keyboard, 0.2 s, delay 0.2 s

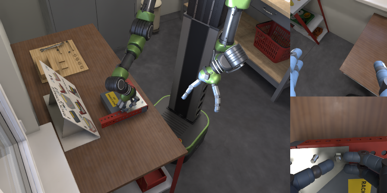R -42 1165 959, 0 100 0, -85 0 -52, 14, tips 0 -16 129, 12 16 131, -12 15 130. L 271 861 752, -27 77 -59, -85 11 52, 126, tips 0 75 145, 12 -74 147, -12 -74 147. Base. Camera 1229, 3 74 67, 100 -4 0

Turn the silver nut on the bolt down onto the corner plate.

R> a1 f1 s3 q24
